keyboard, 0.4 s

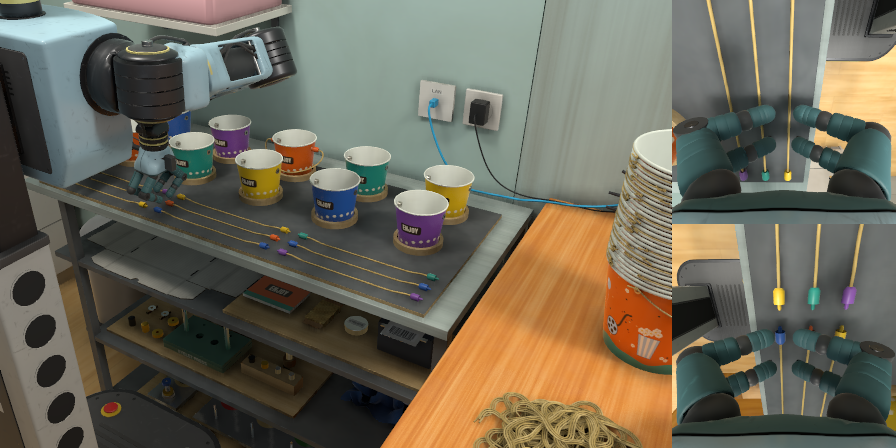R -385 671 1274, -7 100 4, 52 0 86, 15, tips 19 -16 109, 19 16 109, -19 16 109, -19 -15 109. L -572 671 1387, 8 100 -4, -51 0 -86, 15, tips 19 16 109, 19 -15 109, -19 -16 109, -19 16 109. Base. Camera 707, 0 50 87, 100 -1 0

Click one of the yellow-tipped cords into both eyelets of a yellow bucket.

R> d3 s1 L> d3 r1 s1 B -1 22 0.0
